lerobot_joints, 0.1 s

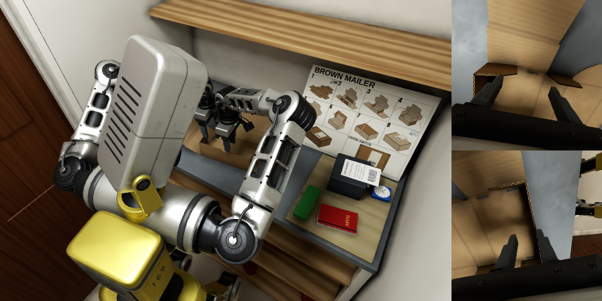R joints 119 8 -125 87 -56 65 154, 453 -16 98, 1 1 -100, -100 3 -1, 34. L joints 114 17 -127 80 -64 65 139, 525 99 85, 9 0 -100, 100 -4 9, 82. Torso joints 378. Base. Camera -193 -334 838, 60 32 -73, 41 -91 -5
{"right_j1.pos": 119.1, "right_j2.pos": 7.6, "right_j3.pos": -124.7, "right_j4.pos": 86.7, "right_j5.pos": -56.3, "right_j6.pos": 65.0, "right_j7.pos": 154.5, "right_grip.pos": 31, "left_j1.pos": 114.4, "left_j2.pos": 17.2, "left_j3.pos": -126.6, "left_j4.pos": 80.3, "left_j5.pos": -64.3, "left_j6.pos": 64.6, "left_j7.pos": 139.2, "left_grip.pos": 75, "t1.pos": 377.5, "forward.pos": 0.0, "left.pos": 0.0, "turn_left.pos": 0.0}

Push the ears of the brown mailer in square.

{"right_j1.pos": 117.3, "right_j2.pos": 7.0, "right_j3.pos": -126.8, "right_j4.pos": 91.0, "right_j5.pos": -58.7, "right_j6.pos": 60.3, "right_j7.pos": 158.4, "right_grip.pos": 31, "left_j1.pos": 114.0, "left_j2.pos": 17.3, "left_j3.pos": -127.3, "left_j4.pos": 81.0, "left_j5.pos": -65.5, "left_j6.pos": 62.9, "left_j7.pos": 139.9, "left_grip.pos": 75, "t1.pos": 377.0, "forward.pos": 0.0, "left.pos": 0.0, "turn_left.pos": 0.0}
